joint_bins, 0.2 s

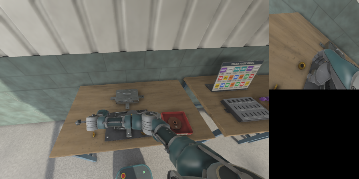R joints 47 -4 -88 77 7 -83 89, 481 194 881, 3 -2 -100, 100 -6 3, 48, tips 15 15 124, 21 78 125, 4 78 125, -12 79 122, -27 81 110. Torso joints 847. Base. Head -8 47. Camera 133 -12 1568, 67 -10 -73, -14 -99 0

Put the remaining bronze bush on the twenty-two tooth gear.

123 112 126 99 124 141 130 129 128 128 128 128 128 128 128 128 128 128 128 128 128 128 128 128 128 128 128 128 128
